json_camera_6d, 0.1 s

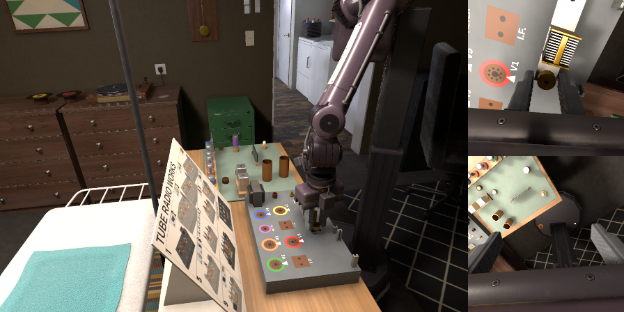R 71 -551 1095, 5 89 46, 37 -45 81, 110. L 214 176 762, 4 88 47, 95 -18 26, 30. Base. Camera 595, -5 -89 -46
{"right": {"position": [0.071, -0.551, 1.095], "rotation": [-0.926, -0.135, 0.352, 0.374, -0.446, 0.813], "gripper": 0.110}, "left": {"position": [0.214, 0.176, 0.762], "rotation": [-0.312, -0.430, 0.847, 0.949, -0.183, 0.256], "gripper": 0.030}, "base": [0.000, 0.000, 0.000]}

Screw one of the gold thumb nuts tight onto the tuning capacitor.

{"right": {"position": [0.071, -0.551, 1.095], "rotation": [-0.926, -0.135, 0.351, 0.373, -0.446, 0.814], "gripper": 0.110}, "left": {"position": [0.215, 0.176, 0.761], "rotation": [-0.732, -0.281, 0.620, 0.679, -0.371, 0.634], "gripper": 0.030}, "base": [0.000, 0.000, 0.000]}
